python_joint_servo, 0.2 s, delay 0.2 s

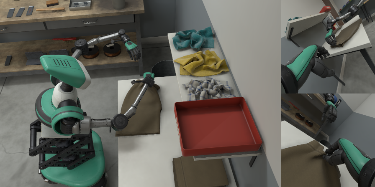R joints 96 10 -62 63 92 -59 -35, 663 119 814, 7 26 -96, 22 94 27, 0, tips 22 38 124, 23 54 127, 7 48 125, -13 47 121, -27 49 109. L joints 109 67 -86 62 154 -79 -84, 622 357 854, 15 -47 -87, -26 83 -50, 57, tips 15 -11 124, 21 -83 125, 4 -83 125, -13 -84 122, -27 -85 109. Torso joints 80. Base. Camera 366 -1241 2241, 12 66 -74, 97 -24 -6
right.servo_j([1.681, 0.176, -1.089, 1.107, 1.609, -1.028, -0.609])
right.gripper.move(0.000)
right.move_thumb(0.022, 0.038, 0.124)
right.move_index(0.023, 0.054, 0.127)
right.move_middle(0.007, 0.048, 0.125)
right.move_ring(-0.013, 0.047, 0.121)
right.move_little(-0.027, 0.049, 0.109)
left.servo_j([1.909, 1.170, -1.502, 1.074, 2.694, -1.383, -1.468])
left.gripper.move(0.057)
left.move_thumb(0.015, -0.011, 0.124)
left.move_index(0.021, -0.083, 0.125)
left.move_middle(0.004, -0.083, 0.125)
left.move_ring(-0.013, -0.084, 0.122)
left.move_little(-0.027, -0.085, 0.109)
torso.move(0.080)
base.move(0.000, 0.000, 0.000)

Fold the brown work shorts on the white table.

right.servo_j([1.861, 0.235, -1.401, 1.105, 1.924, -0.866, -0.649])
right.move_thumb(0.019, 0.070, 0.108)
right.move_index(0.019, 0.031, 0.117)
right.move_middle(0.005, 0.039, 0.120)
right.move_little(-0.027, 0.050, 0.109)
left.servo_j([1.911, 1.170, -1.502, 1.075, 2.694, -1.383, -1.467])
left.move_middle(0.004, -0.084, 0.125)
